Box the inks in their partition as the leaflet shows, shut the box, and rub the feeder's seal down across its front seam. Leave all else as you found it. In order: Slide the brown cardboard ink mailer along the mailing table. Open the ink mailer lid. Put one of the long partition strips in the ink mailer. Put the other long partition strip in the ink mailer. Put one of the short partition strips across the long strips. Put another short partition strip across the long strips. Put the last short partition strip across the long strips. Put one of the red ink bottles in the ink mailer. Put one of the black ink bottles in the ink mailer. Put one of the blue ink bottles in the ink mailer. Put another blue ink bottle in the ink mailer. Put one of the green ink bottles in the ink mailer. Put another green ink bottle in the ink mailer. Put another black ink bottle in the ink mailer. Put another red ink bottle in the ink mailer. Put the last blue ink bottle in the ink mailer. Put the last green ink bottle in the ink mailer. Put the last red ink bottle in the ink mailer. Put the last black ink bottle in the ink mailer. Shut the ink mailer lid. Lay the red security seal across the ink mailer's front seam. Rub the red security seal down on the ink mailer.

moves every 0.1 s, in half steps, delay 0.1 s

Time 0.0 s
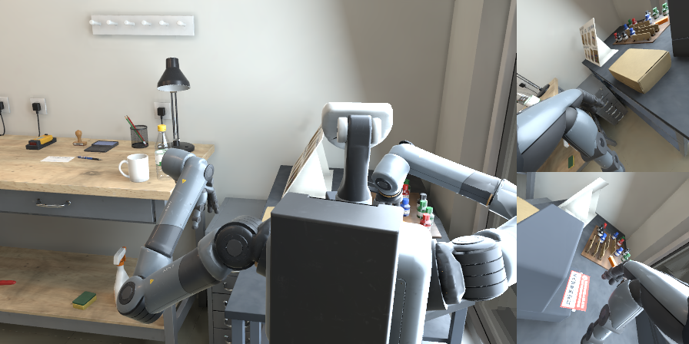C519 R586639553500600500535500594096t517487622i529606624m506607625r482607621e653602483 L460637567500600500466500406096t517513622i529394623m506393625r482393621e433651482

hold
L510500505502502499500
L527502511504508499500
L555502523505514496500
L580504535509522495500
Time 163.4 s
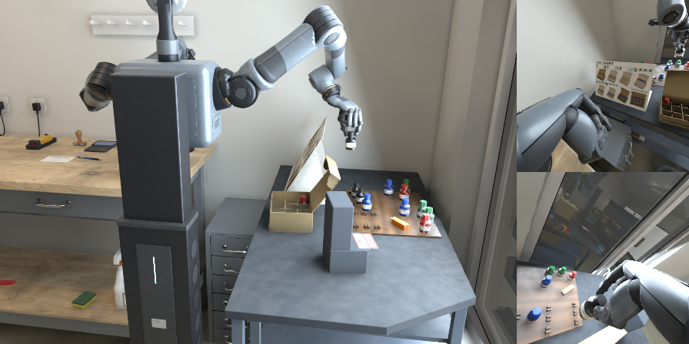C519 R573594647510598481563479426008t516528623i525561624m506545564r487542557e545506601 L451576703514595471427490432000t524456580i523453624m506456575r487460567e347573690

R378510461483530500500e504504524
R384530454489532500500e501500534
R400560446497532499500e514518522
R420584443504530499500e531544508
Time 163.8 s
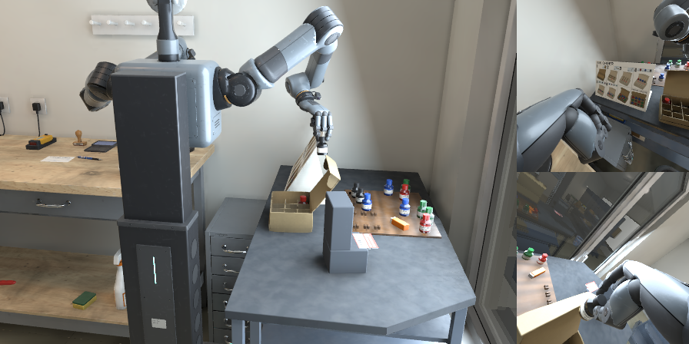C519 R548601637507596472545472415008t516528623i525561624m506545564r487542557e546508606 L451576703514595471427490432000t524456580i523453624m506456575r487460567e347572690

R448604442512528498500
R469614443518524496500
R479614448520520495500
R481606454518518496500t503510498r500501500
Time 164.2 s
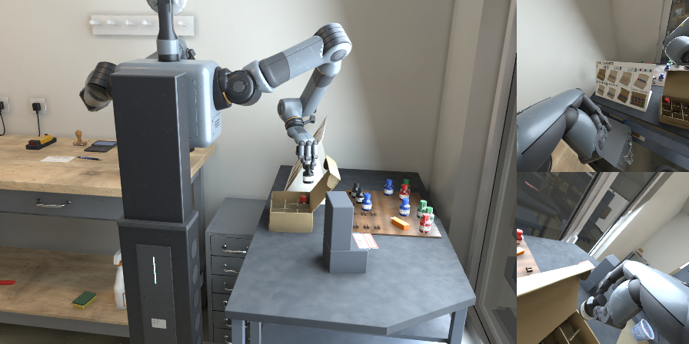C519 R540625625506598481529480406008t516528623i525561624m506545564r487542557e554522604 L451576703514595471427490432000t524456580i523453624m506456575r487460567e347573690

R487580471514514497500
R493554486
R496526495504502499500
hold
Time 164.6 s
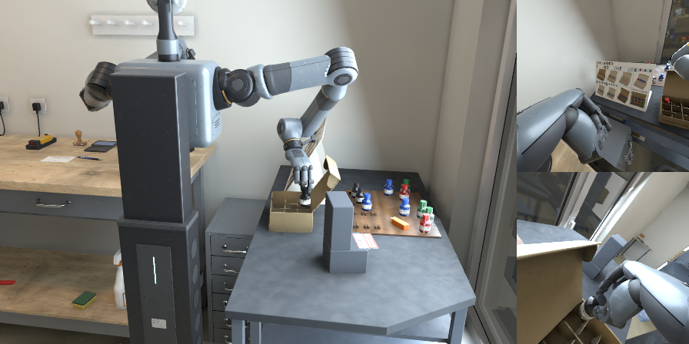C519 R538638621506599487522486403008t516529623i525561624m506545564r486543557e558535598 L451576702514595471427490432000t524456580i523453624m506456575r487460567e347573690

hold
hold
hold
hold
R504520499502500506500
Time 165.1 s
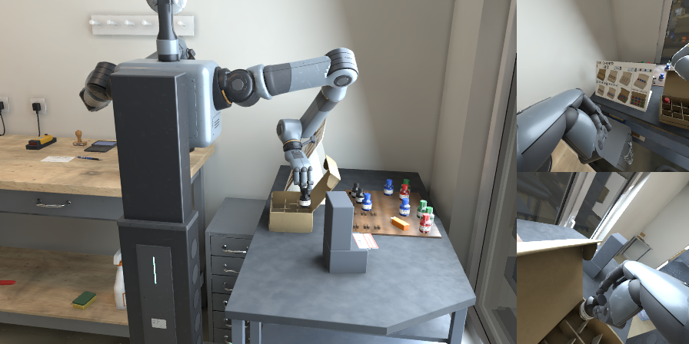C519 R538637621506599488522487403008t516529623i525561624m506545564r486543557e558534598 L451576703514595471427490432000t524456580i523453624m506456575r487460567e347573690

R506538498505500509500
R506548498505500507500
R502552499
R497554503
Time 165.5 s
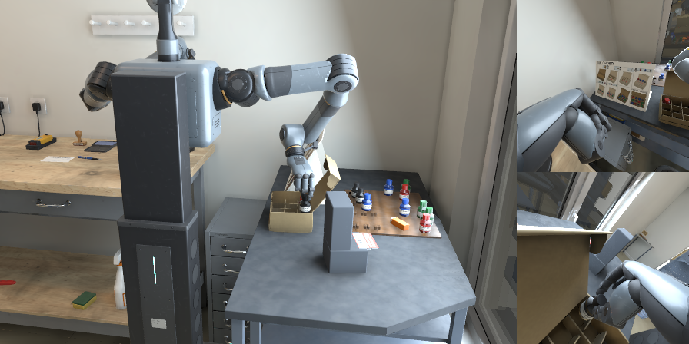C519 R539646621502600490523490403008t516529623i525561624m506545564r486543557e559544594 L451576703514595471427490432000t524456580i523453624m506456575r487460567e347573690

R495552504
R497542503
R498530501t502507498i499494498
R498516501t501502500i500498500
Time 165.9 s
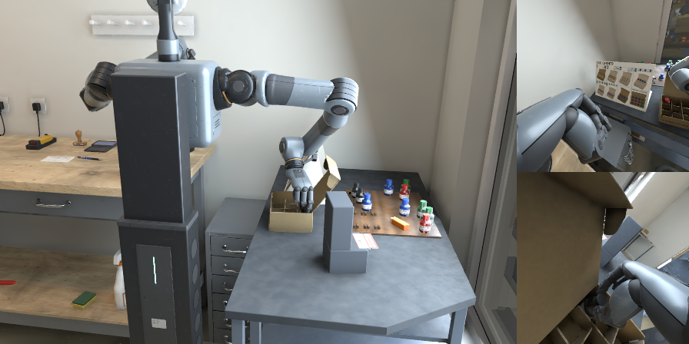C519 R538656621502599490523490403008t516529623i525561624m506545564r486543557e558557592 L451576703514595471427490432000t524456580i523453624m506456575r487460567e347572690

R498504501t500499500i500501500
Rt500499500i500501500
R498494501t500498500i500502500
R498480501
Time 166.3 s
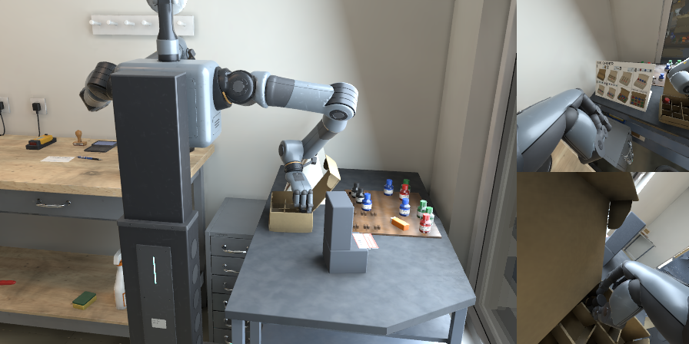C519 R538657621502600490523490403011t516526623i525563625m506545564r486543557e558557592 L451576703514595471427490432000t524456580i523453624m506456575r487460567e347573690

R499462503
R507434513501496496500t500495500i501506500m500499503r500499503
R516408528502492489500t500495500i501507500m500500506r500499505
R523392541503490484500m500500506r500499505
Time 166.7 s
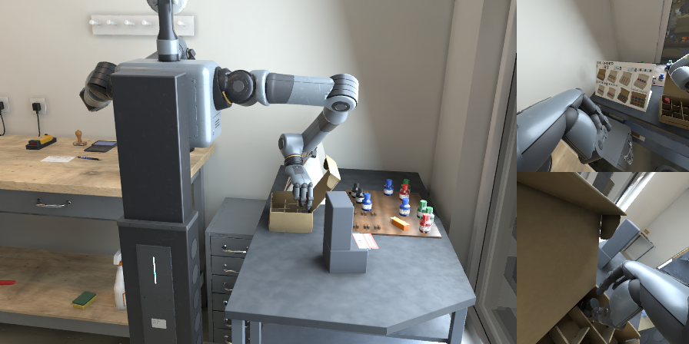C519 R540643624506599492525490404017t516523623i526569625m506544567r487542559e559544595 L451576702514595471427490432000t524456580i523453624m506456575r487460567e347572690

R526384550504488482500i500503500m500500506r500499505
R530380555503484480500m500499505r500499504
R535382558503482480500m500499504r500499504
R549392559504480482500
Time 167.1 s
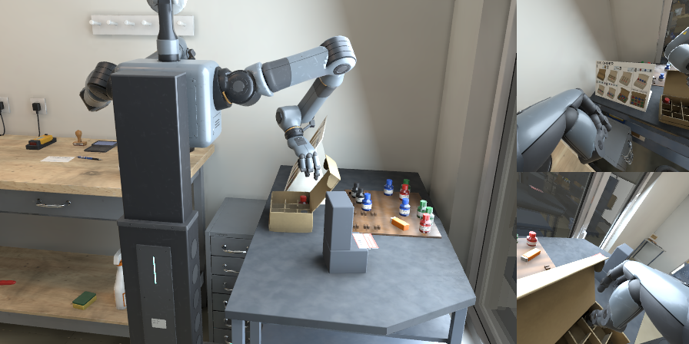C519 R546621634519598495533489406020t516521623i526572625m506544573r487541565e551515605 L451576703514595471427490432000t524456580i523453624m506456575r487460567e347572690

R565406564505476483500
R584432570504470488500m500500501
R602460572504466492500
R613490572503464497500
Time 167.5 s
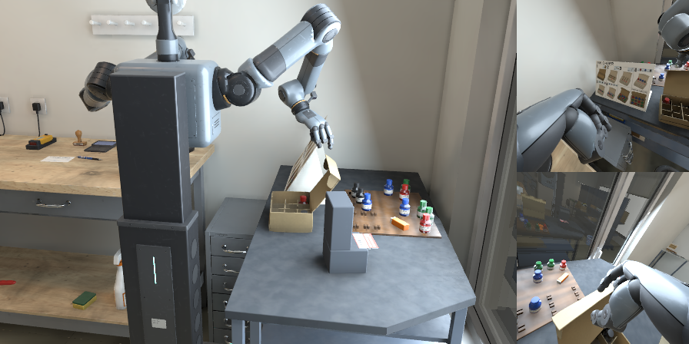C519 R564602651530595505552488416020t516521623i526572625m506543575r487541566e543504606 L451576702514595471427490432000t524456580i523453624m506456575r487460567e347573690

R616514569502464499500
R613536568504468501500
R606548566507472502500
R588548551507480502500
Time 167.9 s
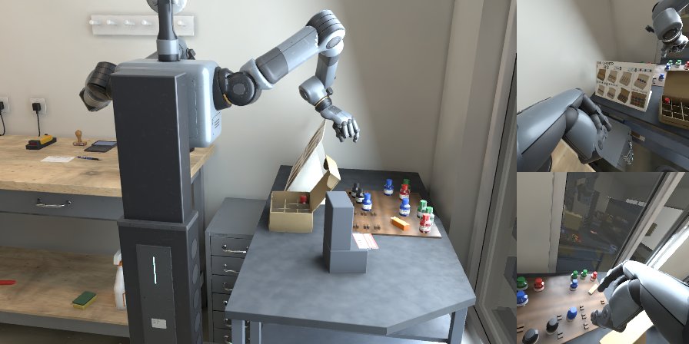C519 R588608667526596514571491430020t516521623i526572625m506543575r487541566e552516605 L451576703514595471427490432000t524456580i523453624m506456575r487460567e347573690

R570544537507488502500e550636461
R558544531505492502500
R558550537507490502500
R571568549510490503500
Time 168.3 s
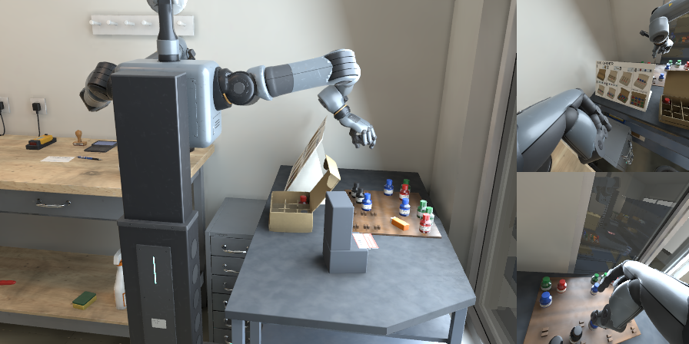C519 R602617675522596519577495436020t516521623i526572625m506543575r487541566e559543600 L451576702514595471427490432000t524456580i523453624m506456575r487460567e347573690

R583584560510490505500
R588594562511488507500
R587594560510488505500
R581590556510490505500
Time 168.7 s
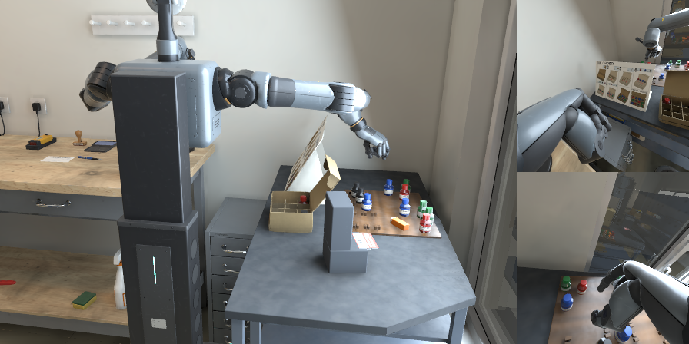C519 R620635688515595527582503442020t516521623i526572625m506543575r487541566e559565610 L452576703514595471427490432000t524456580i523453624m506456575r487460567e347573690

R567580546508492504500
R540566530505496502500
R518546515504498501500
R504526505
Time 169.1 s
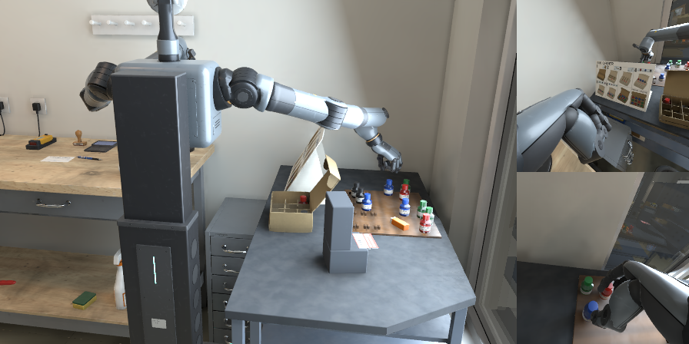C519 R630647696511594531584508446020t516521623i526572625m506544575r487541566e555574624 L451576703514595471427490432000t524456580i523453624m506456575r487460567e347573690

R499510498
hold
hold
hold
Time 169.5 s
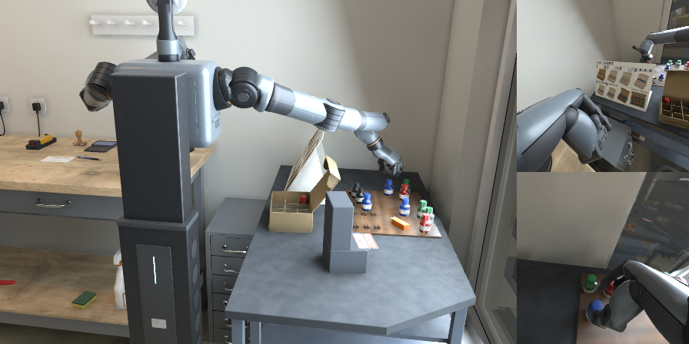C519 R631649696511594532584508446020t516521623i526572625m506543575r487541566e554575624 L451576702514595471427490432000t524456580i523453624m506456575r487460567e347573690

hold
hold
R498502501
hold
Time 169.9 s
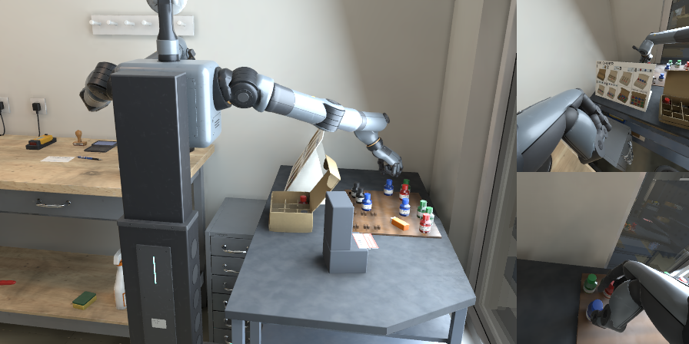C519 R631649696511594532584508446020t516521623i526572625m506543575r487541566e554575624 L451576703514595471427490432000t524456580i523453624m506456575r487460567e347573690

hold
hold
R497514499
R497528499499500498500
R497534499
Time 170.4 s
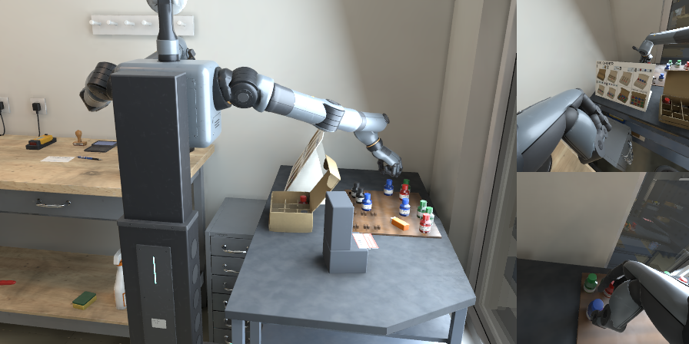C519 R630651696511594532584508446020t516521623i526572625m506543575r487541566e554576625 L451576703514595471427490432000t524456580i523453624m506456575r487460567e347573690

R500528500t501503500i500498500
R499518498t500505500i499496500
hold
Rt500504500i500496500
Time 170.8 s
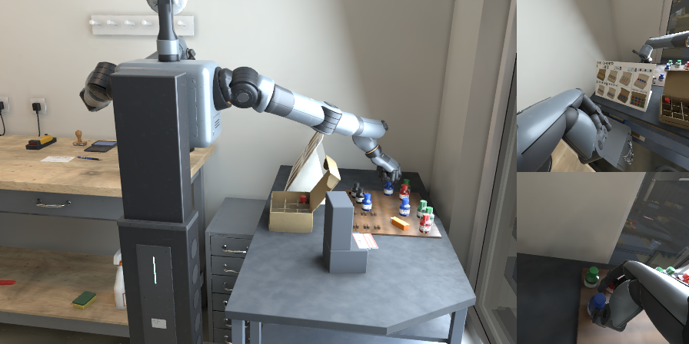C519 R630656696512594532584507446015t517524623i526569625m506543575r487541566e553578627 L451576703514595471427490432000t524456580i523453624m506456575r487460567e347573690

Rt500504500i499496500
R500500500i499495500
Rt500503500i500495500
Rt500504500i499495500
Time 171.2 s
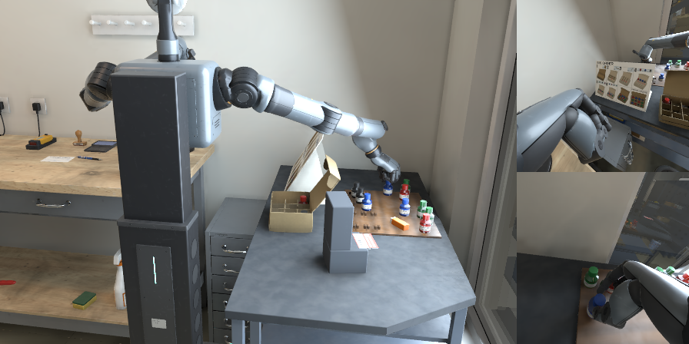C519 R630656696512594532584507446009t517528624i525564625m506543575r487541566e553578627 L451576703514595471427490432000t524456580i523453624m506456575r487460567e347573690

Rt501502499i500498499
Rt501506499i500494498m500500498r500500498
Rt501509497i499491496m500500497r500500497
Rt501510498i499491497m500500497
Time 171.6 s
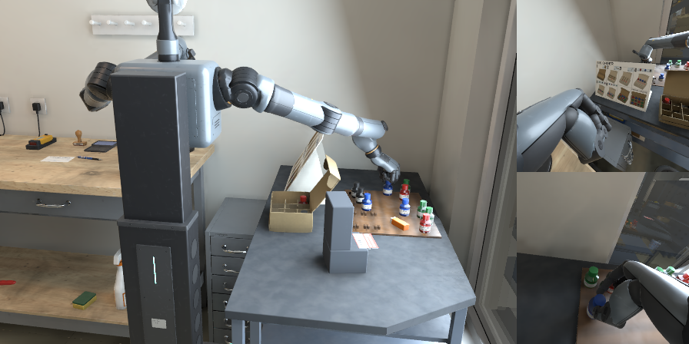C519 R630656696512594532584507446007t517529623i525563625m506544573r487541565e552578627 L451576703514595471427490432000t524456580i523453624m506456575r487460567e347573690

R500496500i499490497m500500497r500500497
R499476498t502510498m500500497r500500497
R496448495499502498500m500500497
R484416485502512493500m500500497r500500497e522466443
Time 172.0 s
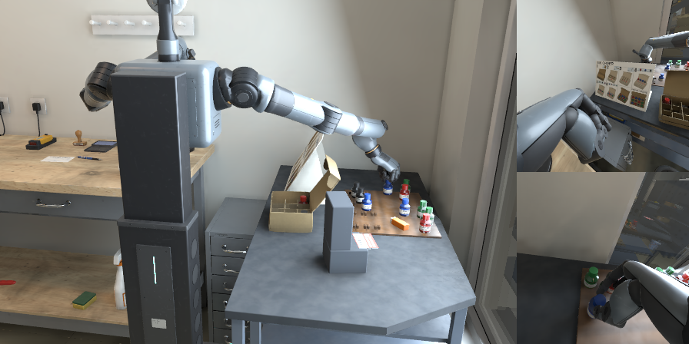C519 R630653696512594532584507446007t516530623i525562625m506544570r487541562e554575624 L451576703514595471427490432000t524456580i523453624m506456575r487460567e347573690

R465392472505522485500e527452427
R455376463506526481500m500500497r500501497e525434427
R450372460506528481500e519424440
R451372462504530482500m500500497r500501498e512422457
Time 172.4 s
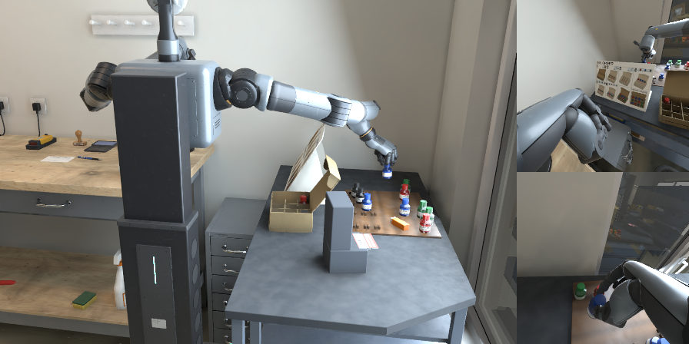C519 R623629689528590532575500434007t516530623i525563625m506544566r487541558e559562609 L451576702514595471427490432000t524456580i523453624m506456575r487460567e347572690

R451374462505530483500e507422466
R445378458503532484500
R436386451502534487500m500501499r500501499
R425396444499536492500
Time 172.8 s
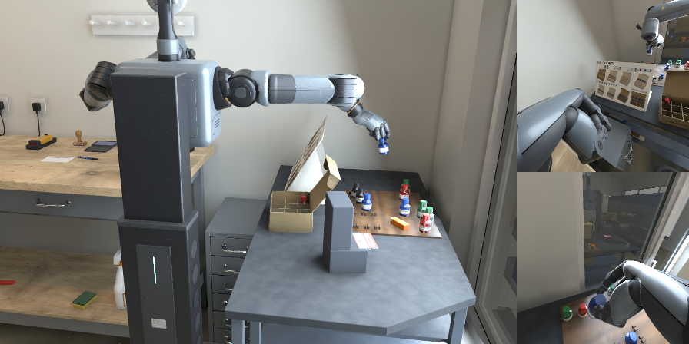C519 R612603680546585527558494419007t516530623i525563625m506544564r487542557e560545603 L451576703514595471427490432000t524456580i523453624m506456575r487460567e347572690

R414408437499536496500e480396492
R404424432496538501500e461362503
R396440429493540509500
R393452421492540513500e436374504
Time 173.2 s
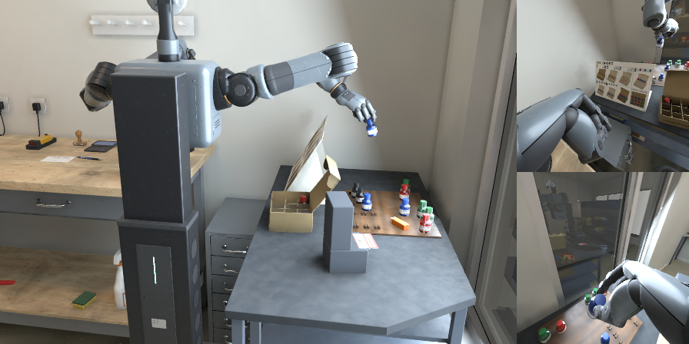C519 R590584664553584510531492405007t516530623i525563625m506545564r486543556e552518603 L451576702514595471427490432000t524456580i523453624m506456575r487460567e347573690

R391468420493540515500e440406494
R389486421495542517500e459446485
R389508427498544518500e477474483
R394542442502546516500
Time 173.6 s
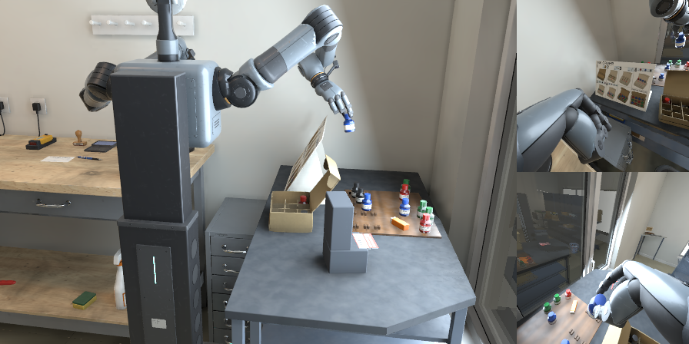C519 R566581647544589493503491400007t516530623i525563625m506545564r486543556e543504600 L451576702514595471427490432000t524456580i523453624m506456575r487460567e347573690

R404574458505548513500
R422604479508544510500
R439622496513538506500
R453632506513534502500
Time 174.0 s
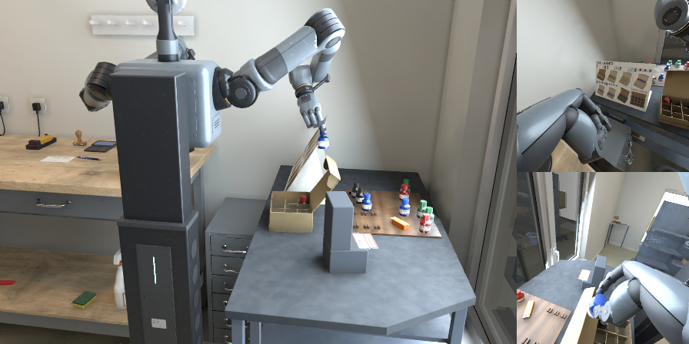C519 R548601641535592486473496404007t516530623i525563625m506545564r486543556e552516602 L451576703514595471427490432000t524456580i523453624m506456575r487460567e347573690

R461634510515530501500e557662494
R464630513515528501500e533644497
R464618513515526499500
R471592508510518499500
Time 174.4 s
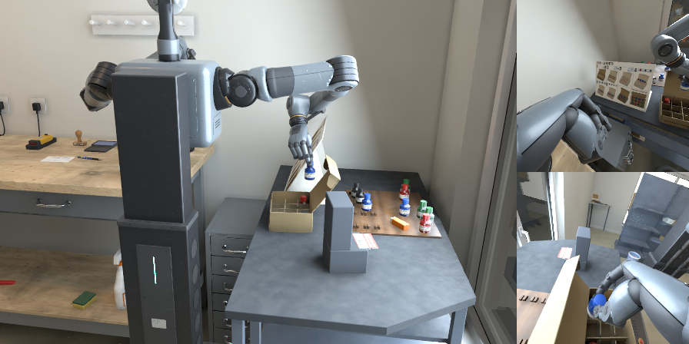C519 R542627643533594488455504411007t516530623i525563625m506545564r486543556e560548602 L452576702514595471427490432000t524456580i523453624m506456575r487460567e347573690

R485560505506508500500
R494528502
R500508500t503510497
R500500500500500500500
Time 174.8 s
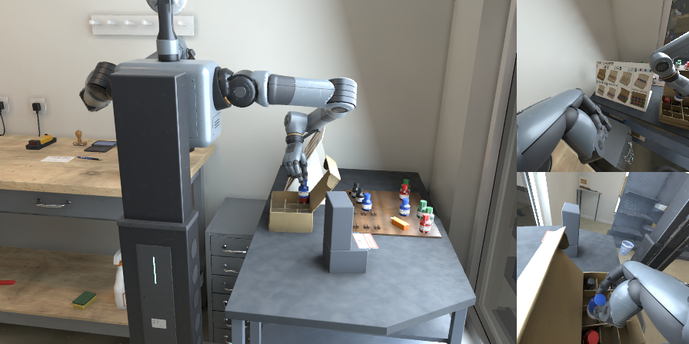C519 R539638644533594489449508414007t516530623i525563625m506545564r486543556e560555602 L451576703514595471427490432000t524456580i523453624m506456575r487460567e347573690

hold
hold
R500498500
hold
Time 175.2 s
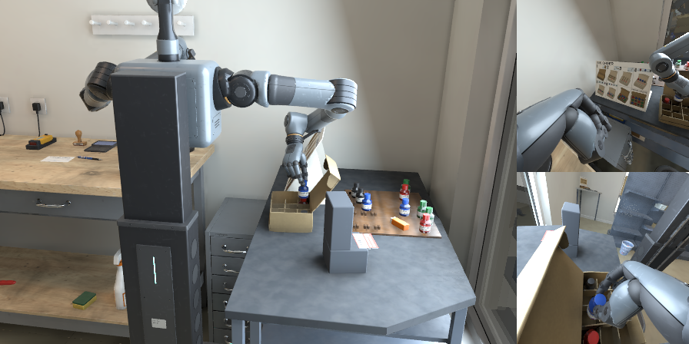C519 R539638644533594489449507414007t516530623i525563625m506545564r486543556e560555602 L451576703514595471427490432000t524456580i523453624m506456575r487460567e347573690

hold
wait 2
R502498499
hold
hold
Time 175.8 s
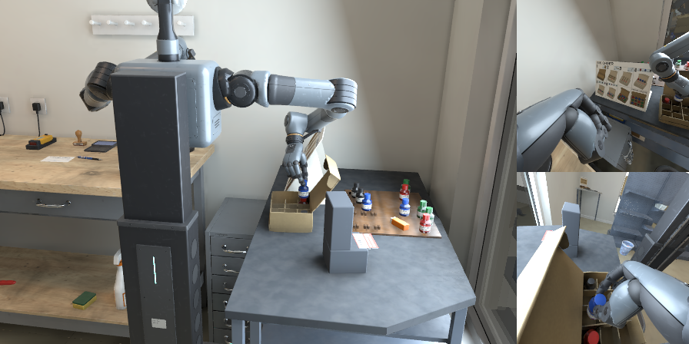C519 R539638644533594489449508414007t516530623i525563625m506545564r486543556e560555602 L451576703514595471427490432000t524456580i523453624m506456575r487460567e347573690

hold
R503518497
R506536494501500502500
R506546494
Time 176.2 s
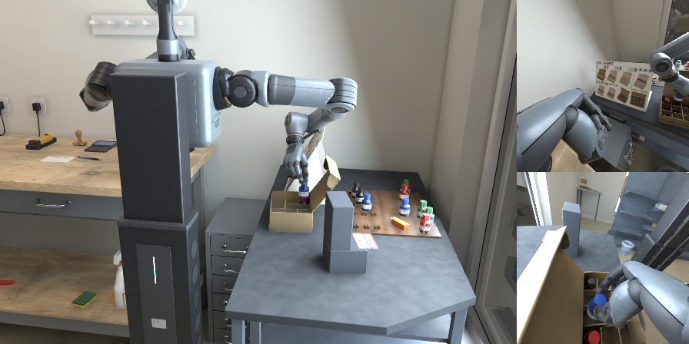C519 R540642644532594489449507414007t516530623i525563625m506545564r486543556e560557602 L451576703514595471427490432000t524456580i523453624m506456575r487460567e347573690

R501550497
R498552501
R496552501
R496542501502500499500
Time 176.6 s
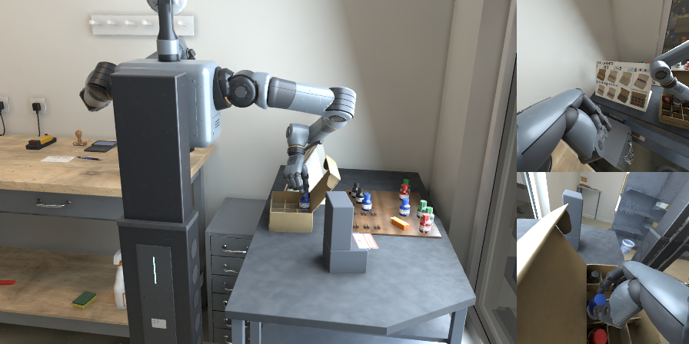C519 R540651643532594489449507414007t516530623i525563625m506545564r486543556e559565603 L451576702514595471427490432000t524456580i523453624m506456575r487460567e347573690

R498532501t502507499i499492498
R500516500t501502499i500497499
R500504500t500499500i500501500
R499498503t500499500
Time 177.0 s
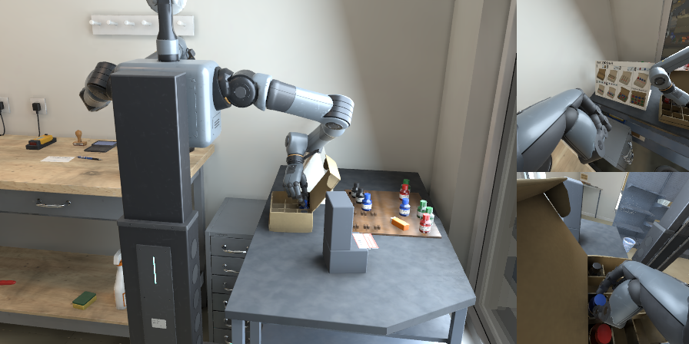C519 R540657644532594490449508414008t516529623i525563625m506545564r486543556e558568603 L451576703514595471427490432000t524456580i523453624m506456575r487460567e347573690

R499496503t500499500i500502500
R498482501t500498500i500502500
R501460502
R510432509504498505500t500494500i500506500m500499503r500499503
